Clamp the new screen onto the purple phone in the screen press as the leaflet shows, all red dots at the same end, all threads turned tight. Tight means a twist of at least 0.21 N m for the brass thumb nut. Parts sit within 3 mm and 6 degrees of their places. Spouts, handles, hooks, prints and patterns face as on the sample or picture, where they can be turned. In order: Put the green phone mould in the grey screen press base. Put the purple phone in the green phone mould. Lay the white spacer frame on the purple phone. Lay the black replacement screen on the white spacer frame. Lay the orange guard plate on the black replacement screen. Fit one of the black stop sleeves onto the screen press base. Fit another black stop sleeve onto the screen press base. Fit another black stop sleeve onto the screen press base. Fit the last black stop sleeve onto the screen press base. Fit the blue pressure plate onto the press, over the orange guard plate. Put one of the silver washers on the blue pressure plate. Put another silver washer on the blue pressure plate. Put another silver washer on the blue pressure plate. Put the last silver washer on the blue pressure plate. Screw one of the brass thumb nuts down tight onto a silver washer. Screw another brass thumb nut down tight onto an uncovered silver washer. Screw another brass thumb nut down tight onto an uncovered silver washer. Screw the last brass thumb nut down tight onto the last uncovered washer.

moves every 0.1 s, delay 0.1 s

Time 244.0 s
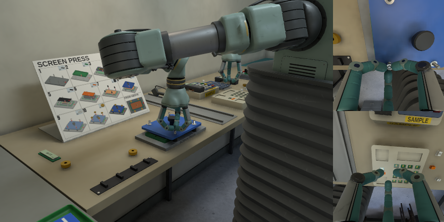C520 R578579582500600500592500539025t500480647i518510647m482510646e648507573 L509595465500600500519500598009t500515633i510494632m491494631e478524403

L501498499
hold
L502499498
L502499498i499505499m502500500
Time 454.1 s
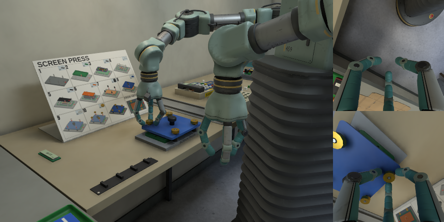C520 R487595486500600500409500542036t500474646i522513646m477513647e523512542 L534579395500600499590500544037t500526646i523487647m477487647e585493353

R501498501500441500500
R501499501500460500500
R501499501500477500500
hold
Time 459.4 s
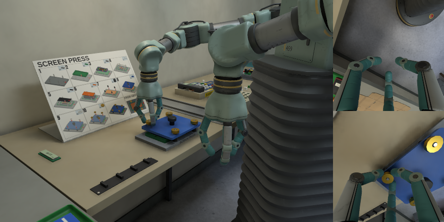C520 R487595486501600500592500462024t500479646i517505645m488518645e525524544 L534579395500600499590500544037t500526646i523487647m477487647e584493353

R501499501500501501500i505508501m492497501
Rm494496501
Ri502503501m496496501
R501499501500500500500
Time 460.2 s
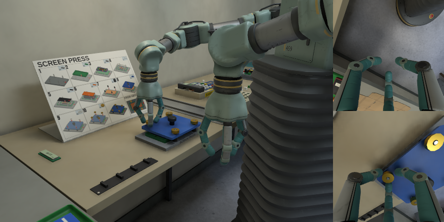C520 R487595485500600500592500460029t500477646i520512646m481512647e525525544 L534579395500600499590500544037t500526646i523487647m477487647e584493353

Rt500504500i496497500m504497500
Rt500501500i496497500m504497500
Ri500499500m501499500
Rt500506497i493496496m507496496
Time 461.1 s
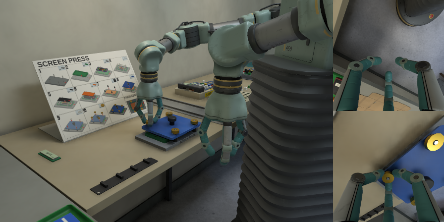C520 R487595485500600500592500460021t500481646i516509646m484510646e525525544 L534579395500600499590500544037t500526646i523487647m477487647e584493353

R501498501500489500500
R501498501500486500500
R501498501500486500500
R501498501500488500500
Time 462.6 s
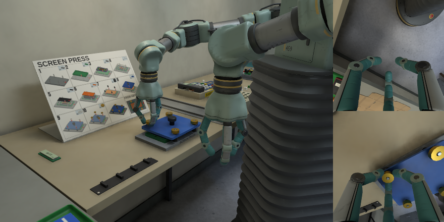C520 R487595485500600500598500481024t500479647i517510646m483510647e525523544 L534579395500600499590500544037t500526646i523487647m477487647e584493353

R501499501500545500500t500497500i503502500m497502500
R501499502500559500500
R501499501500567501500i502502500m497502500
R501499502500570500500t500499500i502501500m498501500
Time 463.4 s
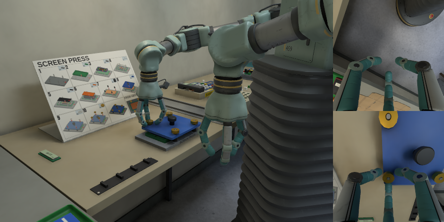C520 R487595485500600500524500403034t500475647i522512646m478513647e526529544 L534579395500600499590500544037t500526646i523487647m477487647e584493353

R501498501500564500500
R501499501500554500500e504515495
R501498501500537500500
hold
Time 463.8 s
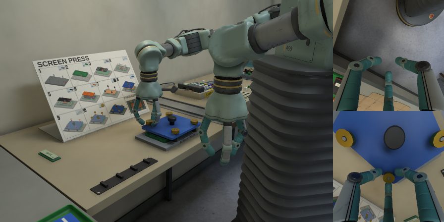C520 R487595485500600500455500411034t500475647i522512646m478513647e527533544 L534579395500600499590500544037t500526646i523487647m477487647e584493353

hold
hold
hold
hold
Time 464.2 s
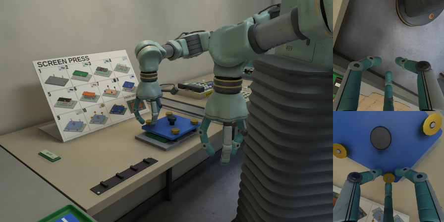C520 R487595485501600500439500420034t500475647i522512646m478513647e527535544 L534579395500600499590500544037t500526646i523487647m477487647e584493353

Rt500504500i497498500m504498500
Rt500505500i496498500m505498500
Rt500505500m505498500
Rt500505500i496498500m505497500
Rt500505500i496498500m500499500
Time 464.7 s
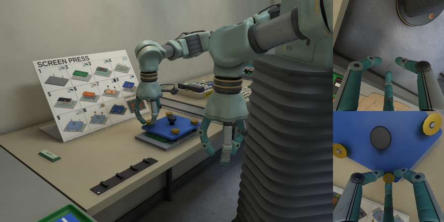C520 R487595485500600500440500420025t500480647i518510646m482511647e527535544 L534579395500600499590500544037t500526646i523487647m477487647e584493353

Rt500500499i496498500
Rt500504498i496498498m506496497
Rt500509496i490494495m514492494
R501499502500498500500t500511495i488493493m516492492
R502499501500485500500m514493493
R502499501500468501500t500510496
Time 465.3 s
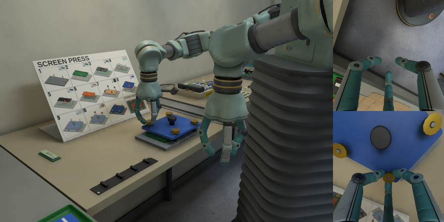C520 R487595486501600500440500420021t500482646i516510646m483509647e527535544 L534579395500600499590500544037t500526646i523487647m477487647e584493353

R502498501500449501500
R502498501500435500500t500509496
R501498501500427500500t500510496i489492494m515493493
R501498501500423500500t500511495i488491493m517493492
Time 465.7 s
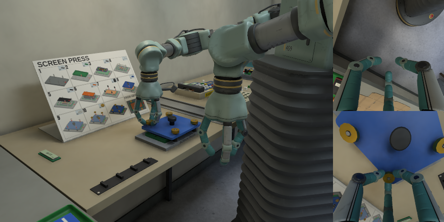C520 R487595486500600500490500401021t500482646i515510646m482509647e526531544 L534579395500600499590500544037t500526646i523487647m477487647e584493353

R502498501500422500500t500512494i486490492m518493491
R502498501500421500500t500513494i485490491m519492490
R502499501500421500500m520492490
R502498501500421499500i485490491
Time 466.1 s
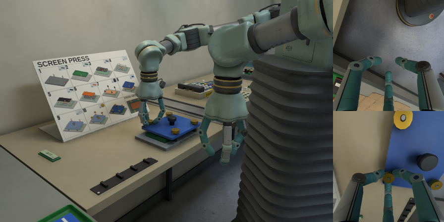C520 R486595486500600500559500419021t500482646i516509646m483509646e525527544 L534579395500600499590500544037t500526646i523487647m477487647e584493353

R502498501500421499500
R503498501500421499500
R503498501500421500500
R503498502500421500500
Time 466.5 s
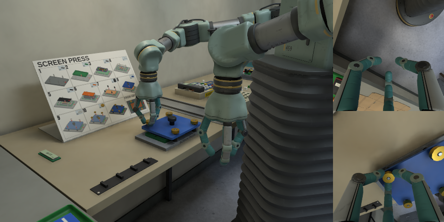C520 R486595485500600500600500492020t500482646i516509646m483508646e524522544 L534579395500600499590500544037t500526646i523487647m477487647e585493353

R503498502500421500500
R502498502500421500500
R502498502500421500500t500514493m519494491e499495496
R502498502500420500500
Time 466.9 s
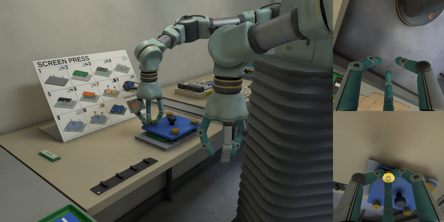C520 R487595485500600500564500577020t500482646i516508646m484508646e524517543 L534579394500600499590500544037t500526646i523487647m477487647e585493353

R502499502500420500500
R502498502500421500500
R501498502500421500500
R501498502500421500500i482491490m516492491
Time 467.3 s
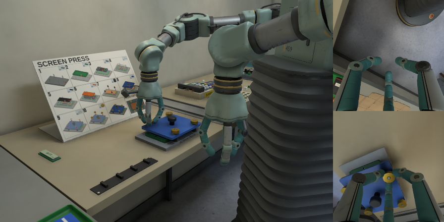C520 R487595485500600500484500599020t500482646i518508646m485510646e524515543 L534579395500600499590500544037t500526646i523487647m477487647e585493353

R501498502500421500500
R501498502500421500500
R501498502500421500500
R501498502500422500500
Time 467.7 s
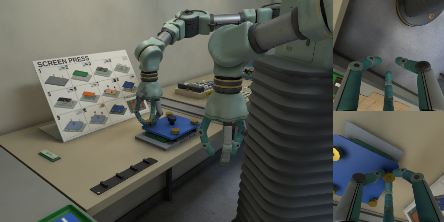C520 R487595485500600500421500561020t500482646i517509646m485510646e523513542 L534579395500600499590500544037t500526646i523487647m477487647e585493353

R501498502500429500500
R501498501500439500500
R501498501500459500500t500511495i484492492m514493493
R501498501500477500500t500509496i487493493m512494494
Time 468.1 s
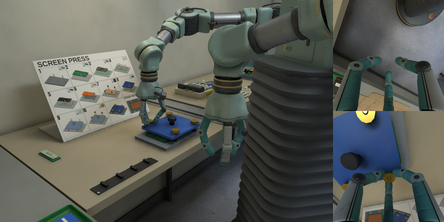C520 R487595486500600500401500487020t500482646i517509646m484510646e523510541 L534579395500600499590500544037t500526646i523487647m477487647e585493353

hold
hold
hold
hold
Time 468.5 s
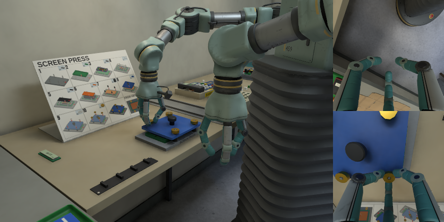C520 R487595486500600500405500468021t500482646i517509646m484510646e523510541 L534579395500600499590500544037t500526646i523487647m477487647e585493353

R502499501500498500500t500507497i490495495m509496496
R502499501500499500500t500502499i497498499m503498499
R501499501500512500500t500499500i501500500m499500500
R501499501500530500500t500498500i502501500m499501500
R501499501500550500500t500497500i503501500m498502500
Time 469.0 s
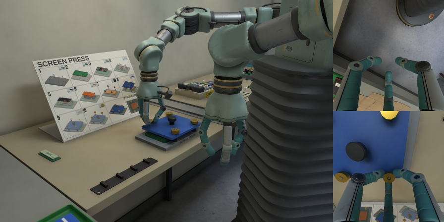C520 R487595485500600500404500472024t500481646i518510646m482510647e523510541 L534579395500600499590500544037t500526646i523487647m477487647e585493353

R501499501500565500500t500496500i503502500m497502500
R501499501500574500500t500496500i503503500m496502500
R501498501500578501500t500497500i502502500
R502498502500579501500t500498500
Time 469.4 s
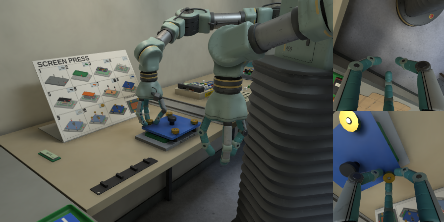C520 R487595485501600500404500529031t500477646i521512646m480512647e523511541 L534579395500600499590500544037t500526646i523487647m477487647e585493353

R502499502500579500500e501514503
R501499502500579500500
R501499502500580500500
R501499501500580500500
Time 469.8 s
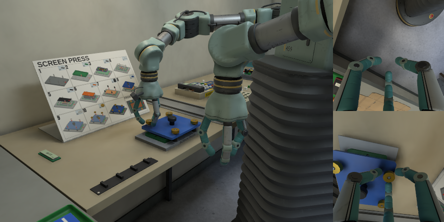C520 R487595485500600500459500591034t500475646i522513646m478513647e524514542 L534579395500600499590500544037t500526646i523487647m477487647e585493353

R501499501500580500500
R501498500500580500500
R501499501500580500500
R502499501500579500500
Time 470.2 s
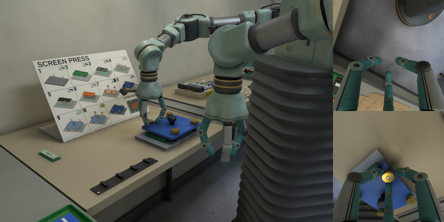C520 R487595486501600500542500591035t500475646i522513646m478513647e524517543 L534579395500600499590500544037t500526646i523487647m477487647e585493353

R501499501500579501500
R502499501501579500500
R501498501500580500500
R501498501500580500500
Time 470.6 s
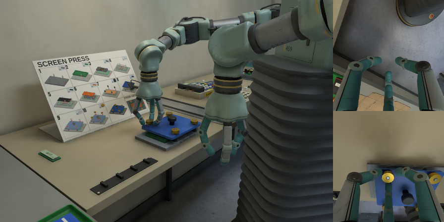C520 R487595485500600500596500527035t500475646i522513646m478513647e524521544 L534579395500600499590500544037t500526646i523487647m477487647e585493353

R501499502500580500500
R501499502500580500500
R501499502500580500500e503517498
R501499501500580500500
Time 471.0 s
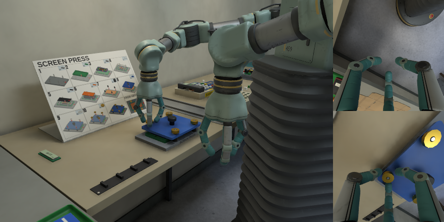C520 R487595486500600500577500436035t500475646i522513646m478513647e525526545 L534579395500600499590500544037t500526646i523487647m477487647e585493353

R501499501500579500500
R501499501500579500500
R501499501500578500500
R501498501500571500500
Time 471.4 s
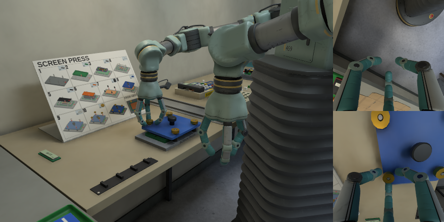C520 R487595486500600500502500400035t500475646i522513646m478513647e526531544 L534579395500600499590500544037t500526646i523487647m477487647e584493353

R502499501500561500500
R501498501500541500500
R501499501500523500500
hold
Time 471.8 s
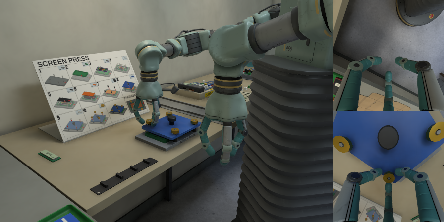C520 R487595486500600500446500416035t500475646i522513646m478513647e527533544 L534579395500600499590500544037t500526646i523487647m477487647e584493353

hold
hold
hold
Rt500504500i497498500m504497499
Ri496498500m505497499
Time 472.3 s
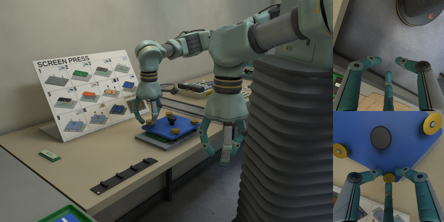C520 R487595486500600500439500421035t500475646i522513646m478513647e527534544 L534579395500600499590500544037t500526646i523487647m477487647e584493353

Rt500504500m505497500
Rt500504500i496498500m504498500
Rt500504500i496498500m499500500
Rt500504500i496498500m499500500
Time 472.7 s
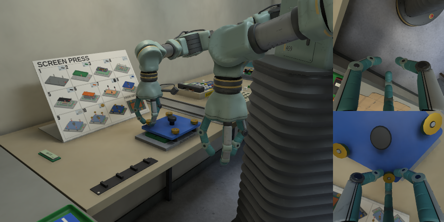C520 R487595486500600500439500421024t500480646i518511647m482510647e527534544 L534579395500600499590500544037t500526646i523487647m477487647e584493353

Rt500502499i497498498m505497498
Rt500505497i493496496m510494496
R501499501500497500500t500507497i491495495m512493495
R502498501500484500500m511494495
R502498501500468500500t500506497
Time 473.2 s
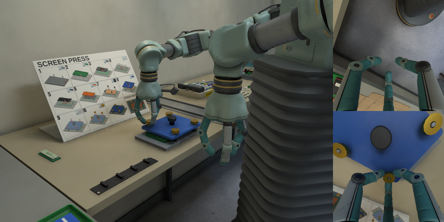C520 R487595486500600500440500420022t500482646i517510646m483509646e527534544 L534579395500600499590500544037t500526646i523487647m477487647e584493353

R502498501500449500500i491495496
R502498501500436500500
R502498501500427500500i492494496m511496495
R502498501500423500500t500507497i491494496m513496495
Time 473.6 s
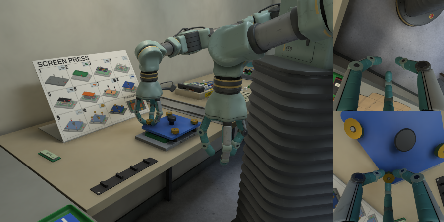C520 R487595486500600500500500400022t500481646i516510646m483508646e526530544 L534579395500600499590500544037t500526646i523487647m477487647e584493353

R502498501500422500500i493495496m511497495
R502498501500421500500t500508497i492494496m513496495e498489498
R502498501500421499500t500509496i490494495m514495493
R502498501500421499500t500510496i489493495m516494493
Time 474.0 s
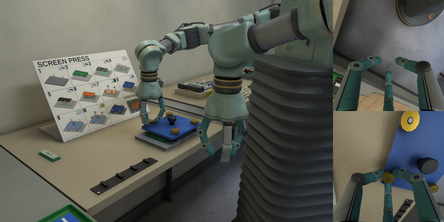C520 R486595486500600500575500434021t500481646i516509646m483509646e525525544 L534579395500600499590500544037t500526646i523487647m477487647e585493353

R502498501500421499500
R502498501500421500500i489494494m515495493
R502498501500421500500
R502498502500421500500
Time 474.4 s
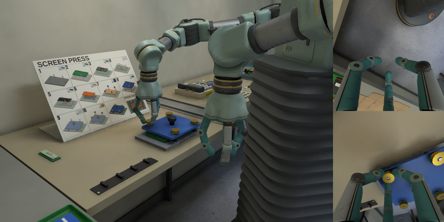C520 R486595485500600500599500513021t500481646i516508646m483508646e524521544 L534579395500600499590500544037t500526646i523487647m477487647e585493353

R502498502500420500500
R502498502500420500500
R502498502500421500500
R502498502500421500500
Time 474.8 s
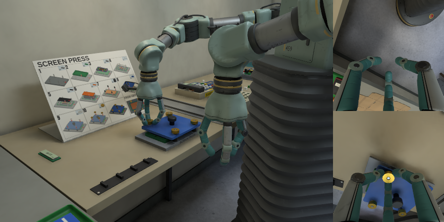C520 R486595485500600500555500584021t500481646i517508646m484509646e524517543 L534579394500600499590500544037t500526646i523487647m477487647e585493353

R502498502500421500500
R502498502500421500500
R502498502500421500500
R502498502500421500500
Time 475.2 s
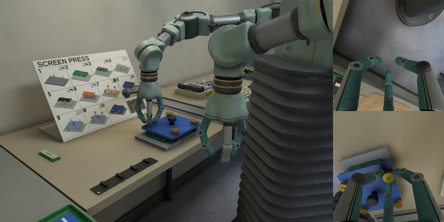C520 R487595485500600500484500599021t500481646i517509646m484509646e524515543 L534579395500600499590500544037t500526646i523487647m477487647e585493353

R502498502500421500500
R501498502500421500500
R501498502500421500500i486494494m512493494
R501498502500422500500
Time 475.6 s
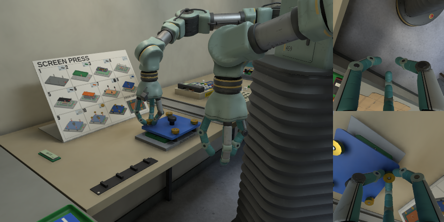C520 R487595485500600500415500553021t500482646i518509646m485510646e523512542 L534579395500600499590500544037t500526646i523487647m477487647e584493353

R501498502500429500500
R501498502500439500500
R501498501500459500500
R501498501500477500500
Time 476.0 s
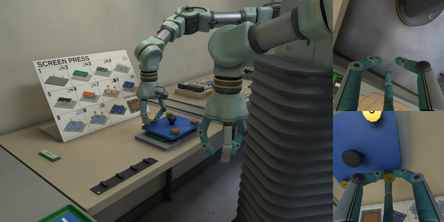C520 R487595486500600500403500476021t500482646i517510646m484509646e523509541 L534579395500600499590500544037t500526646i523487647m477487647e584493353

hold
hold
hold
hold
